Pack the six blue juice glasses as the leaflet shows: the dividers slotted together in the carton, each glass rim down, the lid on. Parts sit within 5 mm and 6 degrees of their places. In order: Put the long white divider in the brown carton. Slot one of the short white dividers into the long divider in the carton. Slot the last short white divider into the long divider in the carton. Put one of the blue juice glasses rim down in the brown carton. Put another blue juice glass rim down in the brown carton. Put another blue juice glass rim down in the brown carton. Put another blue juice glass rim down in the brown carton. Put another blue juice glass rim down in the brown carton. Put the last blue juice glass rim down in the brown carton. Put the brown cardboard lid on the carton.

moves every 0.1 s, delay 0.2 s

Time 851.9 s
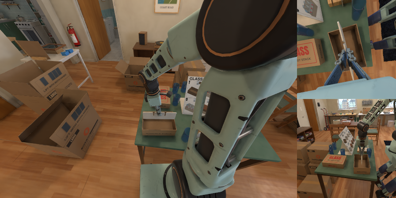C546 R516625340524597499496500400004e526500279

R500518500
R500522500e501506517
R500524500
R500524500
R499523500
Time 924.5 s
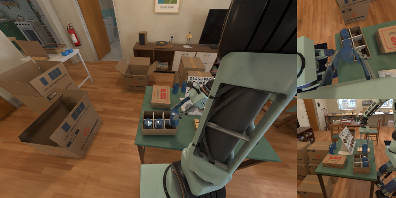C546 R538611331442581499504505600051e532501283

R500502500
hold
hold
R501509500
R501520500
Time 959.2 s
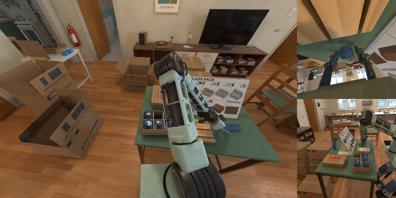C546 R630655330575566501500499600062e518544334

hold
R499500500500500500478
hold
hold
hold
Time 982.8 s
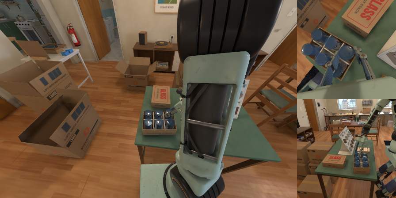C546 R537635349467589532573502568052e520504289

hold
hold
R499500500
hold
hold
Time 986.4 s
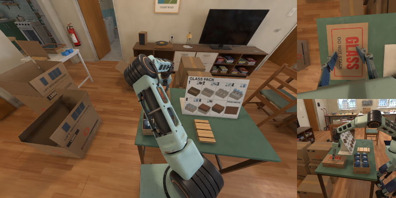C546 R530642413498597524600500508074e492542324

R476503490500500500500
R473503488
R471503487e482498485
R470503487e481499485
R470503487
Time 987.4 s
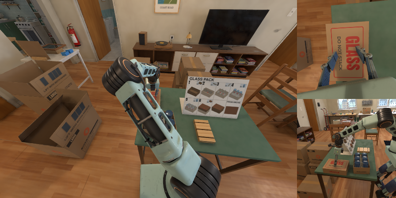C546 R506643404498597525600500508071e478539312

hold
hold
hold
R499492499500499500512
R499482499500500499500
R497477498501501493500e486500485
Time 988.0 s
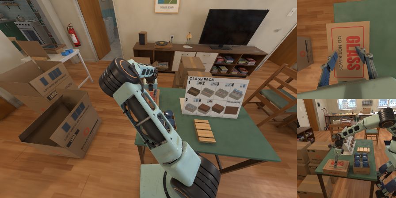C546 R503643403499597524600499508074e477539310

R491480495501501487500e473510478
R482487491501501483500
R477495489502502481500
R472503486502502480500
R468508483502502480500
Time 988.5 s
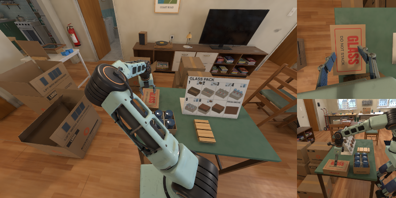C546 R499633400515596525598483507086e468541301

R468512482502502481500e466548472
R468514482502502481500
R467516480502501481500
R469517480501501481500
R471517480501502481500
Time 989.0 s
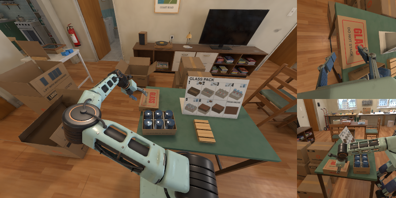C546 R482638392549583527586449502086e448564286

R474518482502502481500
R482517485502502482500
R490515489502502482500
R500512495501502482500
R506510499501502483500
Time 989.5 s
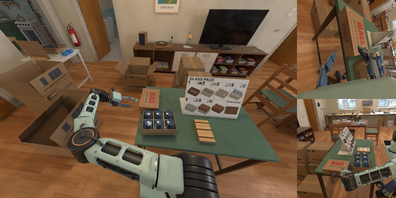C546 R467647382576559527562421498086e444589282

R509507502501502487500
R509505502501501492500e506519507
hold
hold
R500499500500500500500
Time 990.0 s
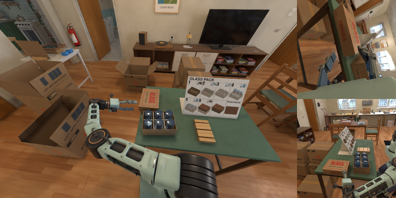C546 R469651381590535526538408494086e448605288

hold
R502501501
R508502502
R515503502500500500496
R518503502
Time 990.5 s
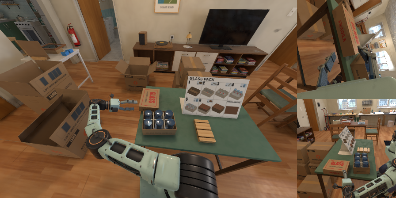C546 R470651381590535526537407494086e448605288

R517503502500500500491
R516503502
R512503501
R506502501
hold
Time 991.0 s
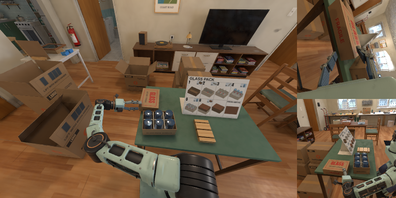C546 R479653382590535525537407494076e447605285

R500500500
R500500499500500500478
hold
R500500500
hold
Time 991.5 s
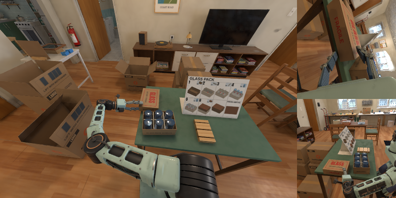C546 R480653382590535526537407494075e447606284

hold
hold
hold
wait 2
Re499486505
Re498474510
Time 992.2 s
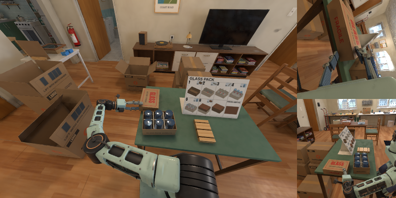C546 R480653382590535526537407494064e447606284

R500499501e499474511
Re501475511
Re503475512
Re504477515
Re505478515
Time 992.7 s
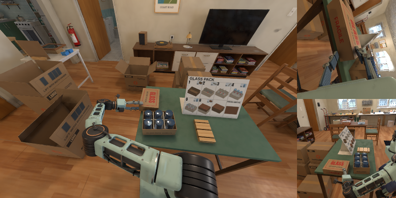C546 R481654382590535526537407495064e447595289

Re508481516
R500499500e508482517
Re512477523
R500499501e513480521
Re512486519
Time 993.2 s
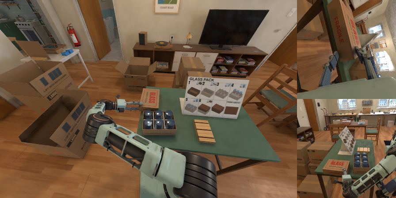C546 R481654382590534526537407495064e450584296

R500499501501501500500e513490520
Re515490520
R501497500e513490517
R501488500e508486507
R500479500499499501500e504478499
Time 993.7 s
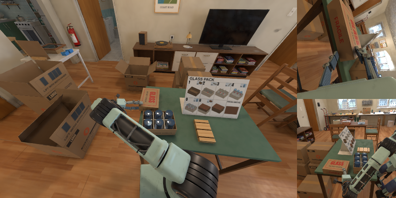C546 R480654382590535526537407494064e457576307

R499470499496496504500
R498464497493492507500
R496464495491489509500
R493467493491488509500
R490472491492488508500
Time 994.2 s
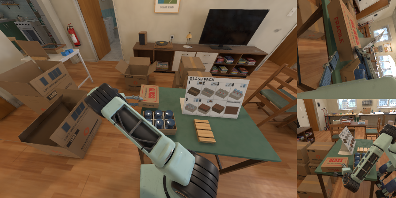C546 R480641382586542530543410502064e461557306

R489478489493487508500
R487483487493486507500
R485486484494486507500
R483491482495486506500
R482495481496485506500
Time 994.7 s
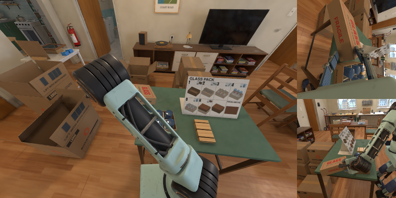C546 R473626375565562543554422531064e473530295

R480500480496484506500
R479501480497484506500
R479501482498484505500
R479501483499483505500
R479501486501483505500
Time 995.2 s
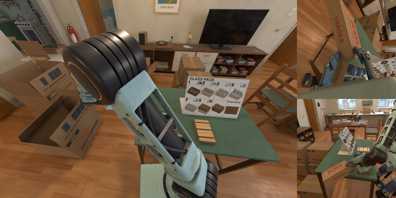C546 R463625365542572555550431552064e482516285

R479500489502483504500
R479499492502483503500
R480498495503483503500
R480497498504483504500
R480496501505483503500
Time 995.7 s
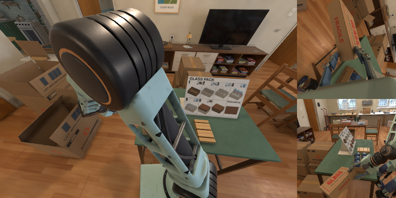C546 R451625359516573567535432565064e488510277

R481495504506483502500
R481495506507484502500e504498501
R480493506508484503500
R479492505509484502500
R478490502510485502500
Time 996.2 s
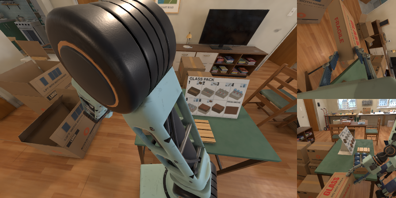C546 R440623360489565575517427566064e491508275

R478489500511486502500
R478487498512486501500
R478486497512486501500
R478486495512487501500
R479486493512489501500
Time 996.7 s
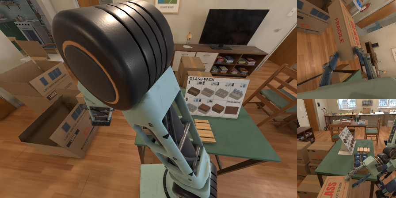C546 R429617361466549580502415553064e491509276

R483488494510492501500
R489492495506496501500
R495496497503498501500
R498498499
hold
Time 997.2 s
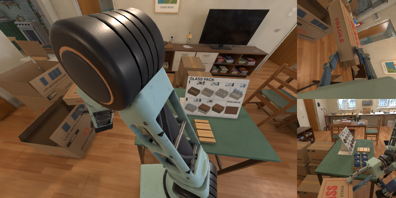C546 R420611358453535581496408538064e489510277

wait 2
B499498500
B498495499
B497492498
B495490498
B494487498
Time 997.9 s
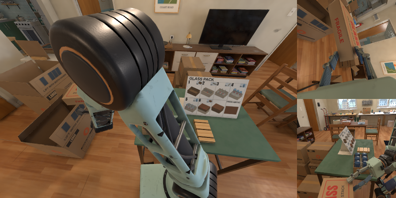C546 R420611358453535581496407538064e489510277

B493484497
B492480496
R501500500501499501500 B491478496
B490476495
R500500500500500500500 B488473495
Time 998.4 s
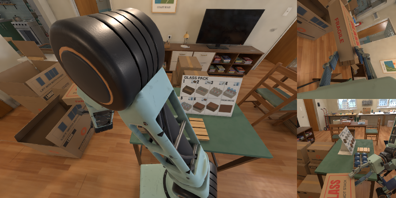C546 R419611358453535581496407538064e490510277

B487471495
B487470494
B486468493
B485466494
B484464494
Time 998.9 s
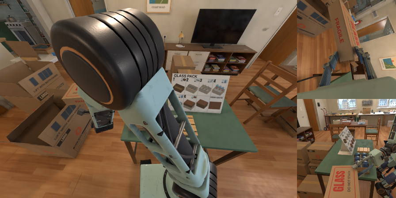C546 R420611358452535581496407537064e489510277

B484464493
B484463492
B484462493
B484462493
B483461493
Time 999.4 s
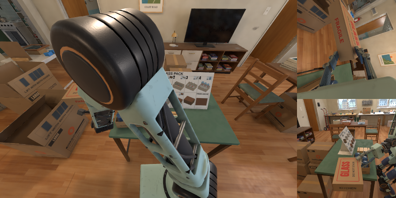C546 R420611358452535581496407537064e489510277

B483461492
B483462493
B483462493
B484464493
B485465493
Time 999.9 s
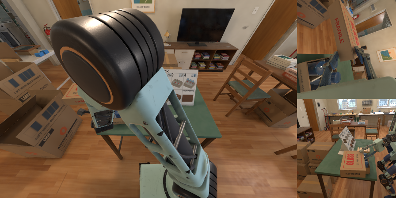C546 R420611358452535581496407537064e489510277

B485466493
B485466493
B486468494
B487470495
B488472495
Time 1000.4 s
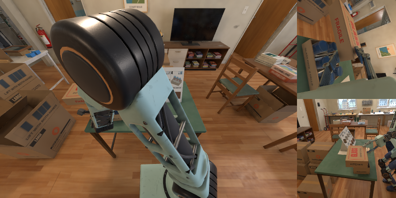C546 R419611358452535581496407537064e490510277

B489474495
B490477495
B491478496
B492481497
B493484497
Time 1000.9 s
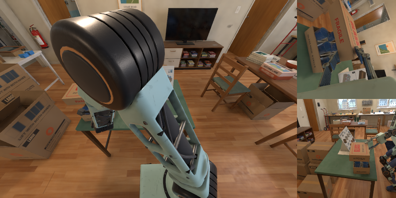C546 R420611358452535581496407537064e489510277

B494488497
B496491498
B497493499
hold
R500500500
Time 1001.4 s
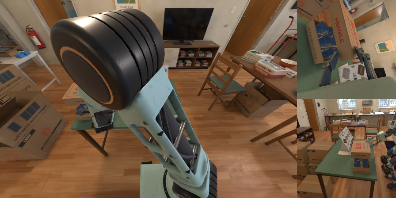C546 R419611358452535581496407537064e488510278

hold
hold
hold
R492502498
R484505496
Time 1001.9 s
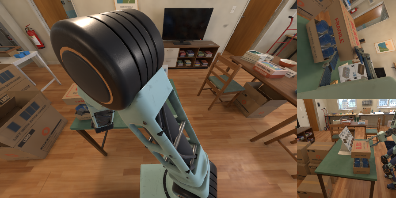C546 R420611359452535581496407537064e488510277

R483506495
R489506497
R500506500500499500500
R509508502
R510514502499500500500
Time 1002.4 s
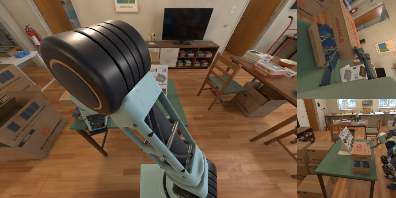C546 R414613357453535581496407537064e484513278

R506520502
R502520501
R501517500
R500509500
R500502500
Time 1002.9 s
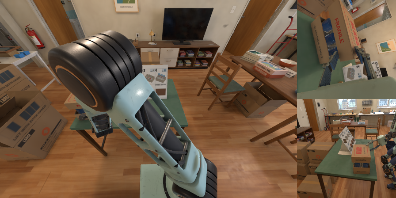C546 R417622358452536580495408538064e480517282

hold
hold
R500507501500498501500
R500515502500496502500
R500520502500497502500e487515510
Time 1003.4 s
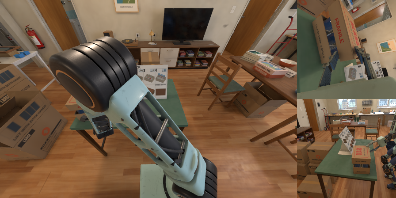C546 R417624358452536580495408538064e479518283

R500520500
R500516499
R500513500
R500510500
R500509500
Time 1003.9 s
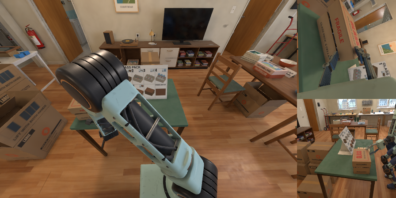C546 R417634358449535579496408538064e473525288

hold
R500507501
hold
hold
R500502501
R500497501
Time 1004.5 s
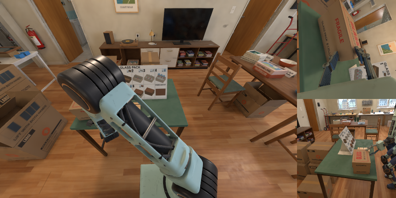C546 R416636359449534579496407537064e471528289

R500493501
R500491501
R500497501
R500504501
R500507501
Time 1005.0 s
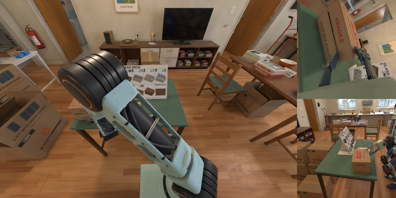C546 R417634358449535578496408538064e474525288

R500507500
R500509500500500500500
R500511500
hold
hold
